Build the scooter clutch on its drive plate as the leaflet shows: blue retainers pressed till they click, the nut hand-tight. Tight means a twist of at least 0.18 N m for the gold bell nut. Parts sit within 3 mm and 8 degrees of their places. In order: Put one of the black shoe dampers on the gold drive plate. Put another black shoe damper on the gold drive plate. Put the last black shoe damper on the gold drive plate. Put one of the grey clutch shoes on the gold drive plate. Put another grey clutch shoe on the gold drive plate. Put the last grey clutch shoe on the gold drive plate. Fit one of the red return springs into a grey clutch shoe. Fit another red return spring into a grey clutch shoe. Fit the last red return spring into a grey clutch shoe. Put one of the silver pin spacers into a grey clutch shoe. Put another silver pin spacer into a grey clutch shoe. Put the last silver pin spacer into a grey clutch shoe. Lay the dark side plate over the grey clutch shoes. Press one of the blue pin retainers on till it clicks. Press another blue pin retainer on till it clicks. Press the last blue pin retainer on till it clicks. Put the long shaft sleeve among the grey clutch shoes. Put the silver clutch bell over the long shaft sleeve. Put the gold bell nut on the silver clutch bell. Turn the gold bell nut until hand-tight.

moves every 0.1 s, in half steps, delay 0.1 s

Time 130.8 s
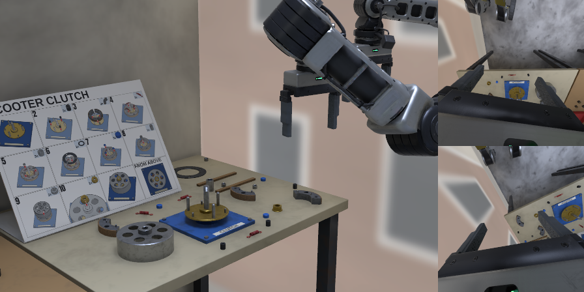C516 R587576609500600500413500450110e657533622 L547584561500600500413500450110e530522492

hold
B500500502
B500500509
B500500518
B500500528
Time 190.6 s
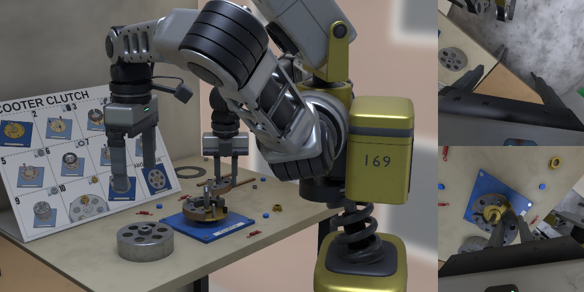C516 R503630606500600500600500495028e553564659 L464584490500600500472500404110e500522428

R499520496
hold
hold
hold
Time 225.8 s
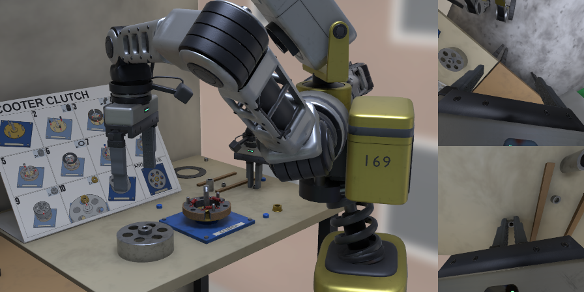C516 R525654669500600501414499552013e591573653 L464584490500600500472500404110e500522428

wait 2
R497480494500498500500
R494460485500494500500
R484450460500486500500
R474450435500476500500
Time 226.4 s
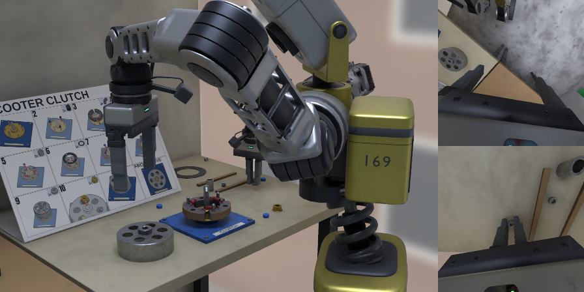C516 R524648666500600501413499549013e592573652 L464584490500600500472500404110e500522428

R470454422500472500500
R467458416498470498500
R467462414498470498500
R466466412500470500500
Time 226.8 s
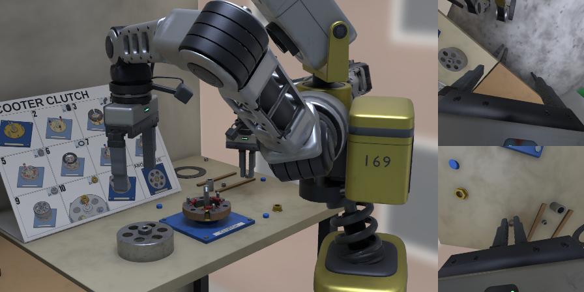C516 R517638649500600500404500529013e587571655 L464584490500600500472500404110e500522428

R466468412500468500500
R466468412498468500500
R464468412498468500500
R464468412498468500500e417472513 Le500500500
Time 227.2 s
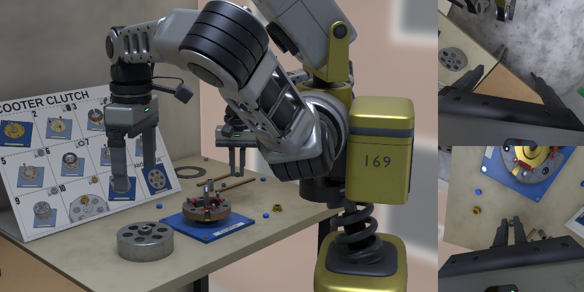C516 R510632632500600501400500508013e578569657 L464584490500600500472500404110e500522428

R466468412498470500500
R466472412500470500500
R466484408500468500500
R464498410498468500500
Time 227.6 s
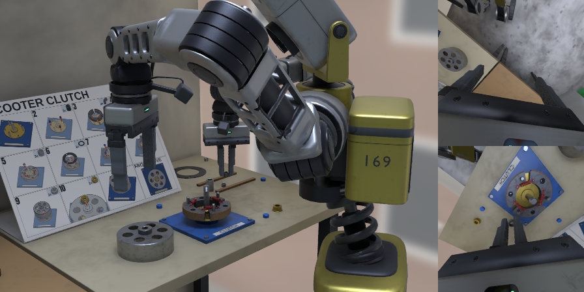C516 R503625612500600501401500484013e557563659 L464584490500600500472500404110e500522428

R470524426498474500500
R480548446498480500500
R488550472
R495538491e483510495
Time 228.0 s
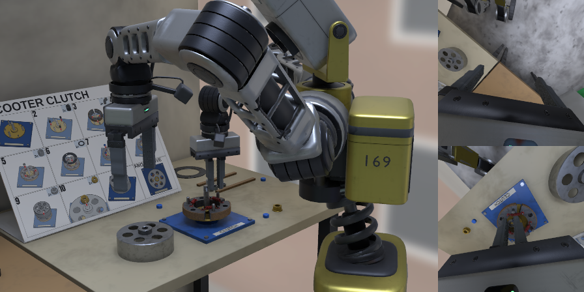C516 R496631595500600500407500463013e534562654 L464584490500600500472500404110e500522428

R500520500500500500500
hold
hold
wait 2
R500504500
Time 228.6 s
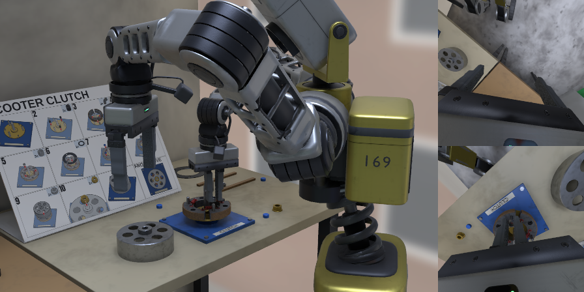C516 R496635595500600500407500463013e534562654 L464584490500600500472500404110e500522428

R500510500500500502500
R500512500
R500510500
R498516500
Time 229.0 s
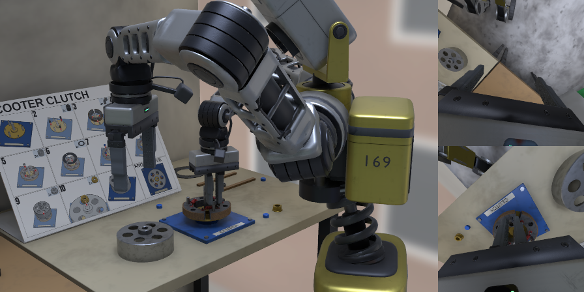C516 R496637595499600500407499463013e534563654 L464584490500600500472500404110e500522428

R500520500
R500520502
R500514500
R500508500
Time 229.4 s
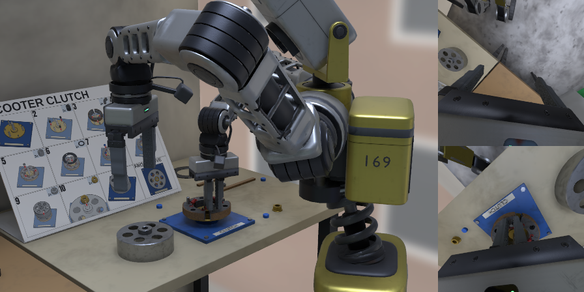C516 R496641595499600500407499463012e533565654 L464584490500600500472500404110e500522428

hold
hold
R500502502500500500510
R500502500500500500506
hold
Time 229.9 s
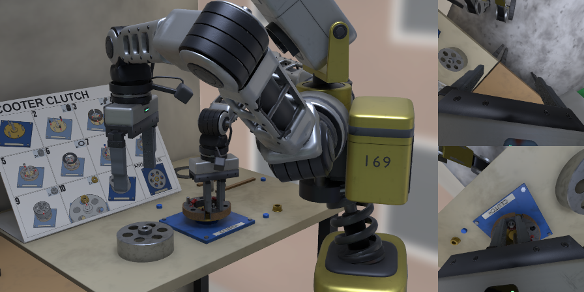C516 R496641595499600500407499463018e533565654 L464584490500600500472500404110e500522428

hold
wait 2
R500476502
R501452506
R501432522500498500500
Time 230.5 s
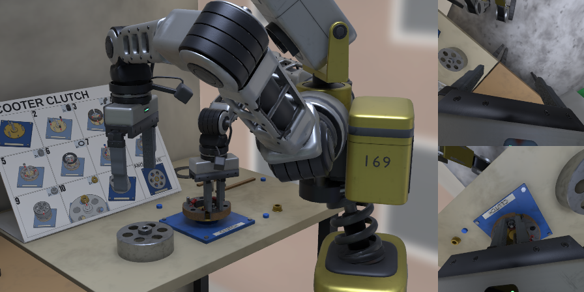C516 R496638595499600500407499463018e534563654 L464584490500600500472500404110e500522428

R504426542500498500503
R506442568500498500500
R508468590500496498500e588500519
R507494600500496498500
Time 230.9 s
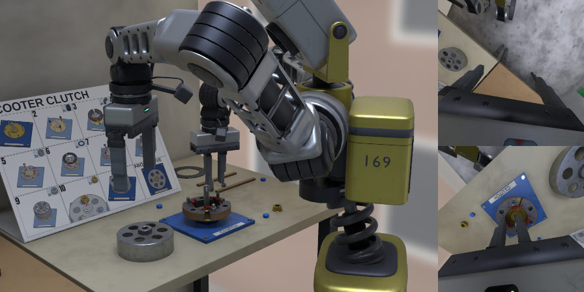C516 R497624607499600500408499462021e551561658 L464584490500600500472500404110e500522428

R508510602502496500500
R510520602502494500500
R510524602502494500503
R507526600502496500500
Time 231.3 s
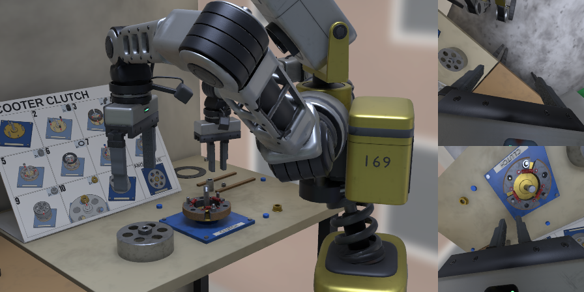C516 R499627629499600500409499458021e566566659 L464584490500600500472500404110e500522428

R507528600500496500504
R509528600500496500500
R509528598502496500500
R507530598502496500500
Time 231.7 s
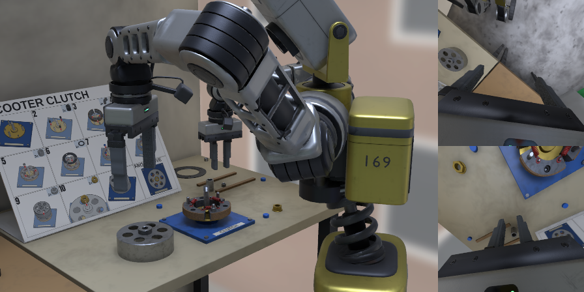C516 R501633651499600499411499455025e573568658 L464584490500600500472500404110e500522428

R507534596500496500503
R507540588500496500500
R505546574502496500500
R503544546
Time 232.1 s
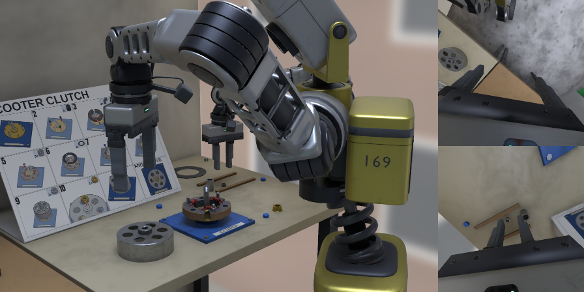C516 R503640670500600499412499453028e572569658 L464584490500600500472500404110e500522428

R501534518
R498520502
hold
hold
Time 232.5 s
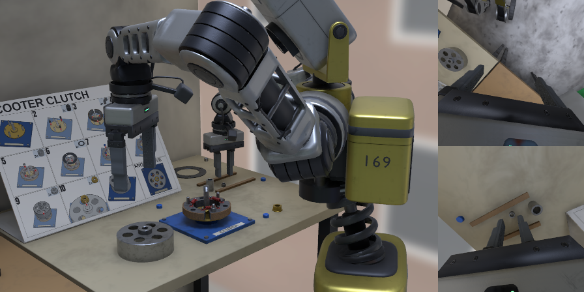C516 R503647676500600500412500452028e569570659 L464584490500600500472500404110e500522428

hold
hold
R498516500e490496503
R494530503e482498503
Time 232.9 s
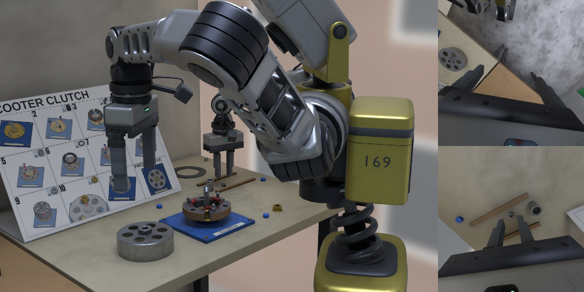C516 R503649676500600500412500452028e569569659 L464584490500600500472500404110e500522428

R496530503e484500502
R500524500e490502503
R500512500
hold
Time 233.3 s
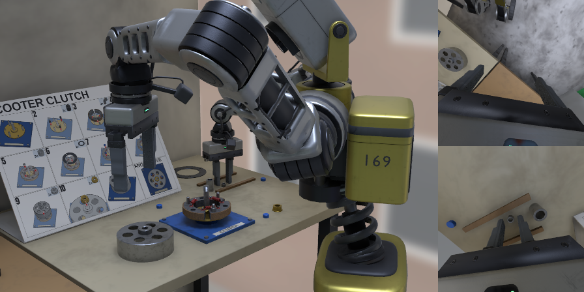C516 R502654676500600500412500452028e566569659 L464584490500600500472500404110e500522428

hold
R500500500500500500472
hold
hold
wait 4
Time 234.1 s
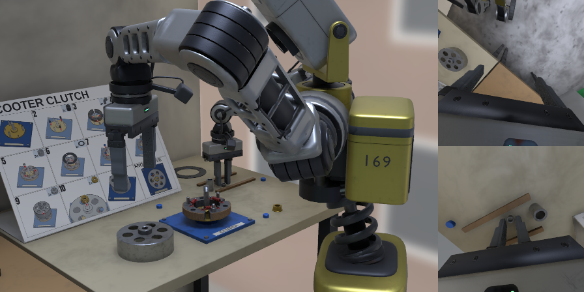C516 R502654676500600500412500452012e566569659 L464584490500600500472500404110e500522428

hold
hold
hold
R500478498500498500500
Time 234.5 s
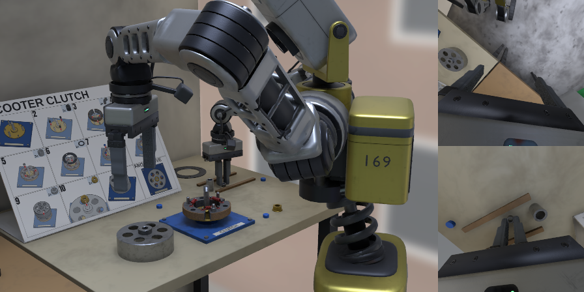C516 R502654676500600500412500452012e566569659 L464584490500600500472500404110e500522428

R497452492500496500500
R490434471500490500500
R482428448500480500500
R475438429500472500500
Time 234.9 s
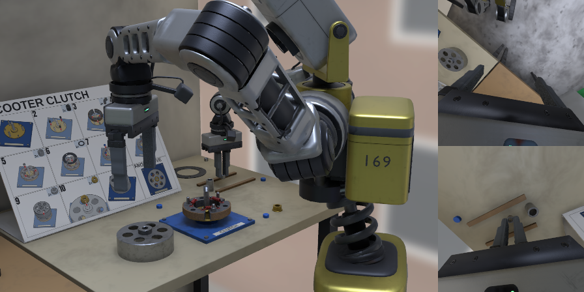C516 R501643672499600500415500447012e570568659 L464584490500600500472500404110e500522428

R471454415500468498500
R468470410500464498500
R468478408498464500500
R468484408498464500500e455480499
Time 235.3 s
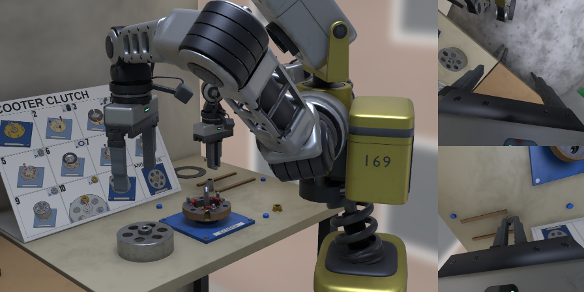C516 R494633653500600501432500427012e564567659 L464584490500600500472500404110e500522428

R468486408500464500500
R468484410500464500500
R468488408498464500500
R468490408498464500500
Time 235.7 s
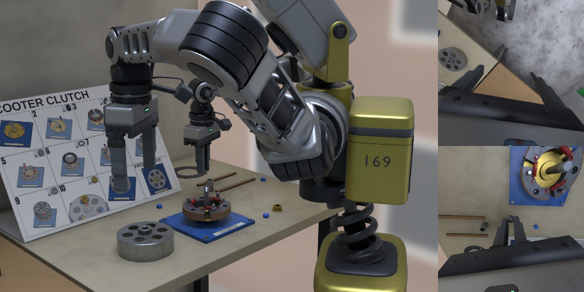C516 R488630635500600501451500413012e555563659 L464584490500600500472500404110e500522428

R468494410498466500500
R471504413498468500500
R474514421500470500500e430490476
R482524450500480500500
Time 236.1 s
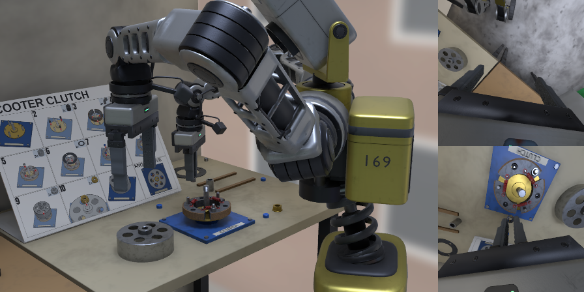C516 R481629615500600500475500403012e539561656 L464584490500600500472500404110e500522428

R491528481498492500500
R500520498498498500500
R500506500
hold
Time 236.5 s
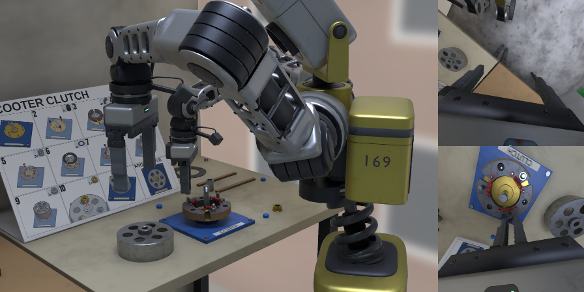C516 R478634609500600499485499401012e532561653 L464584490500600500472500404110e500522428

R500500500
hold
hold
R500504500
R498508500502500500500
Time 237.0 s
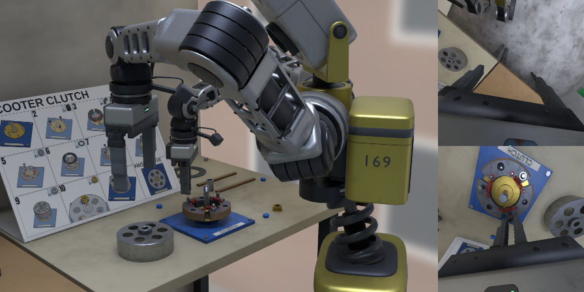C516 R478634609500600499485499401012e532561653 L464584490500600500472500404110e500522428

R498510500
R500508500
R500508500
R500510500
